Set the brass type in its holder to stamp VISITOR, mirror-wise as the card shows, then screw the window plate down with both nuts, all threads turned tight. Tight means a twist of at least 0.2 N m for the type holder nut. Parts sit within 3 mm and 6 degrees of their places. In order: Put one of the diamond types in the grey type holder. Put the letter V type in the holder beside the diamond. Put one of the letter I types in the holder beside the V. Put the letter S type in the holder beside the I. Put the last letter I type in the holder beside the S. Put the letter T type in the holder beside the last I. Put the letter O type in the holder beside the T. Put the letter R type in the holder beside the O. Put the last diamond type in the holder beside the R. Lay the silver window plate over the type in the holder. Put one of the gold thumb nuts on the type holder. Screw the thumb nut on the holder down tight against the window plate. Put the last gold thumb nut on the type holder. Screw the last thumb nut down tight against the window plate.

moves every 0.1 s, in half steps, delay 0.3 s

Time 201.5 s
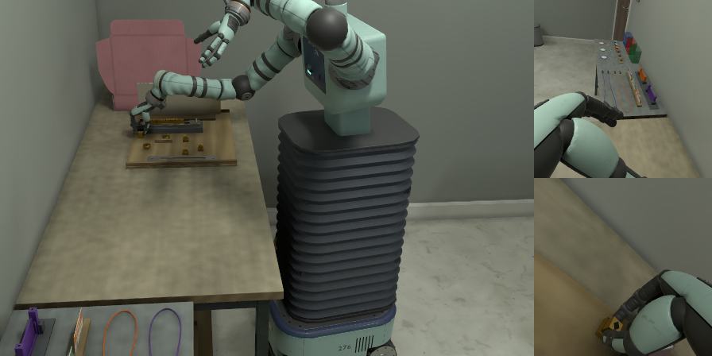C527 R394707732500600500400500505004t513527604i513551606m505537563e481677766 L461601610422563495475476594081t513510603i518411604m503411605e535578578

R503478501500506500500t501510497
R506456501500520500500t501511497m500500497
R509430504500546500500t501510497
R516408507500572500500m500500497
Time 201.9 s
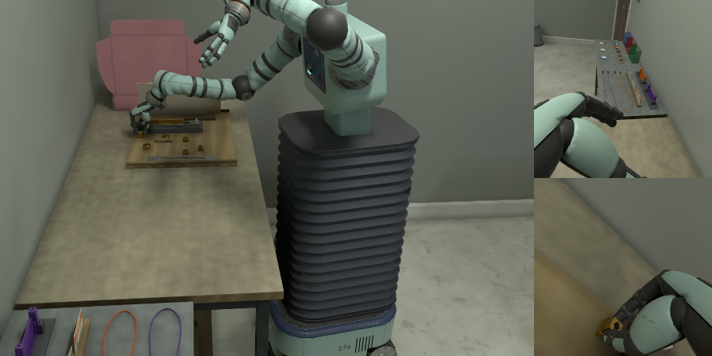C527 R393707731500600500400500505003t513528604i513549605m505537561e481677766 L461601610422563495475476594081t513510603i518411604m503411605e535578578

R525402510500584500500i501490497
R538410516502586499500
R564436531502580499500m500500498
R591462545502574499500
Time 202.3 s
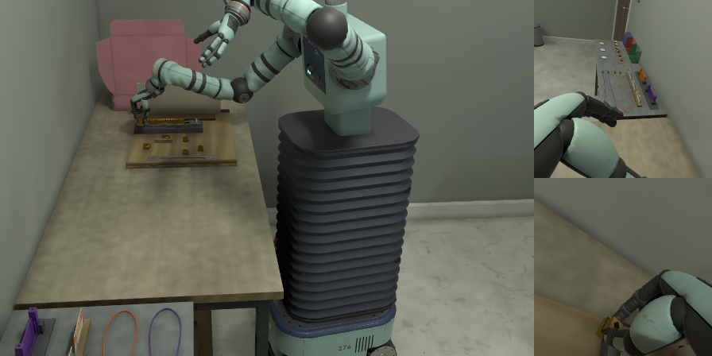C527 R395693733500600499407500538002t513528604i514549605m505537558e479676756 L461601610422563495475476594081t513510603i518411604m503411605e535578578

R605482552503566498500e546522438
R608498553503558498500m500500498e549526465
R594524550503550498500e553530486
R576548540502542496500e551532499
